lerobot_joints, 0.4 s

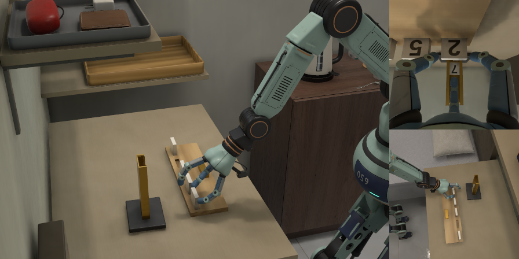R joints 7 34 108 8 -14 -64, 622 -95 892, 68 -13 -72, 52 78 34, 68, tips 0 -42 147, 37 21 147, -36 21 147. Torso joints 262. Camera 1110 960 1729, -37 -79 -49, -90 43 -1
{"j1.pos": 7.3, "j2.pos": 34.2, "j3.pos": 108.0, "j4.pos": 7.7, "j5.pos": -14.3, "j6.pos": -64.0, "grip.pos": 48, "thumb_x.pos": 0.0, "thumb_y.pos": -41.9, "thumb_z.pos": 147.0, "index_x.pos": 36.7, "index_y.pos": 21.4, "index_z.pos": 147.1, "middle_x.pos": -36.0, "middle_y.pos": 20.8, "middle_z.pos": 146.6, "t1.pos": 262.3}

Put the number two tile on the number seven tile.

{"j1.pos": 7.4, "j2.pos": 35.4, "j3.pos": 106.9, "j4.pos": 7.5, "j5.pos": -14.5, "j6.pos": -63.8, "grip.pos": 48, "thumb_x.pos": 0.0, "thumb_y.pos": -42.4, "thumb_z.pos": 147.0, "index_x.pos": 36.3, "index_y.pos": 21.5, "index_z.pos": 147.0, "middle_x.pos": -35.4, "middle_y.pos": 20.2, "middle_z.pos": 146.6, "t1.pos": 262.3}
